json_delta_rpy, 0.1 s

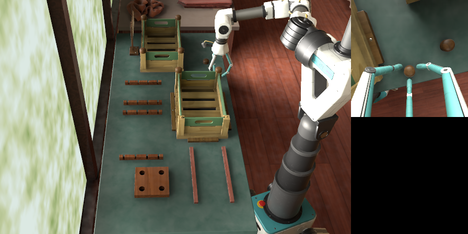R 125 -606 15, 0 0 -100, -90 -44 0, 47, tips 0 -30 199, 25 15 199, -26 15 199. Base. Camera 949 829 1328, -27 -65 -71, -93 36 2

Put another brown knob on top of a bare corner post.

{"arm": {"grip": 0.24, "thumb": {"thumb_x": 0.0, "thumb_y": 4.2, "thumb_z": 0.0}, "index": {"index_x": -3.9, "index_y": -1.4, "index_z": 0.0}, "middle": {"middle_x": 4.2, "middle_y": -2.2, "middle_z": -0.1}}}
